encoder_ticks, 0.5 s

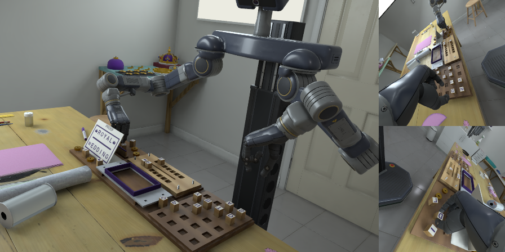R joints 74 61 -79 83 97 -90 -80, 422 -314 43, 0 0 -100, 7 100 0, 6, tips 15 31 124, 16 61 126, 7 43 74, -10 40 66, -22 39 59. L joints 73 67 -57 91 99 -103 -55, 415 330 185, 0 0 -100, -31 95 0, 13, tips 15 -27 124, 15 -66 125, 6 -43 74, -10 -40 66, -22 -39 60. Torso joints 487. Base. Camera 1062 742 530, -66 -69 -32, -74 66 10
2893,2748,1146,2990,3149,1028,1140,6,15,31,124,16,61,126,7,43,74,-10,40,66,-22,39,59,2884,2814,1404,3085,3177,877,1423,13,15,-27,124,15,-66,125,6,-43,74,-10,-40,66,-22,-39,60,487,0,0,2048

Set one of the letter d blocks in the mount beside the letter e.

2894,2770,1172,3019,3164,1009,1179,0,16,39,122,17,54,124,7,44,69,-10,40,61,-20,39,55,2884,2814,1404,3085,3177,877,1422,13,15,-27,124,15,-67,125,6,-43,75,-10,-40,67,-21,-39,60,487,0,0,2048
